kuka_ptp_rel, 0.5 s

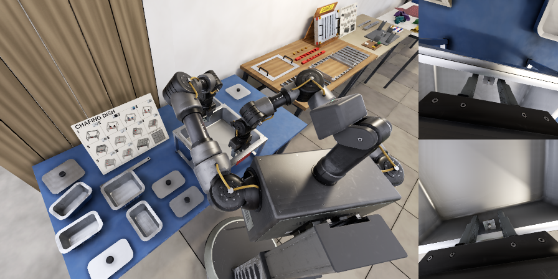R joints 108 -16 -108 99 -65 13 -4, 383 93 177, 0 0 -100, 50 -86 0, 42. L joints 108 19 -126 80 -62 22 1, 611 225 181, 0 -1 -100, 51 -86 1, 42. Torso joints 745. Base. Camera -144 384 987, 60 -16 -78, -17 -98 7

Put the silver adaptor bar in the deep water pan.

R: PTP_REL {A1 7.03, A2 4.90, A3 4.31, A4 3.91, A5 -1.40, A6 5.61, A7 1.42}
L: PTP_REL {A1 6.07, A2 2.53, A3 1.26, A4 2.28, A5 -4.51, A6 3.67, A7 0.65}
L: GRIP(31.8)
